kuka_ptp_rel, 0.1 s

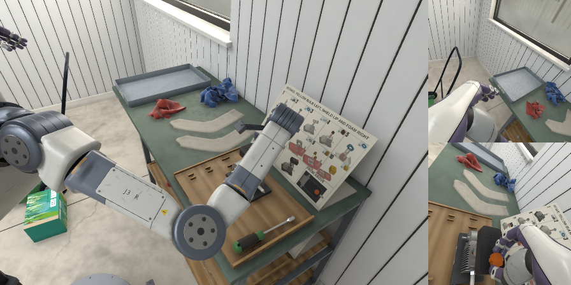R joints -19 63 44 86 84 -80 -38, 405 -630 197, -1 0 -100, 96 28 -1, 20, tips 15 28 124, 23 63 125, 6 64 125, -10 42 57, -22 41 51. L joints 47 71 -15 121 80 -73 85, 518 273 437, 25 -72 -64, -91 -41 11, 96, tips 15 12 123, 21 -106 124, 4 -106 125, -13 -107 122, -28 -104 102. Torso joints 789. Camera -219 -630 739, 75 18 -63, 23 -97 0

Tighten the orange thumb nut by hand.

R: PTP_REL {A1 0.56, A2 -1.59, A3 -0.40, A4 4.22, A5 -9.08, A6 -0.76, A7 13.96}
R: GRIP(4.7)
R: SET_thumb({thumb_x 0.1, thumb_y 1.3, thumb_z -1.1})
R: SET_index({index_x -0.1, index_y -1.4, index_z -0.9})
R: SET_middle({middle_x 0.0, middle_y -1.6, middle_z -0.9})
L: PTP_REL {A1 0.05, A2 -0.05, A3 -0.05, A4 0.01, A5 -0.05, A6 -0.04, A7 0.03}
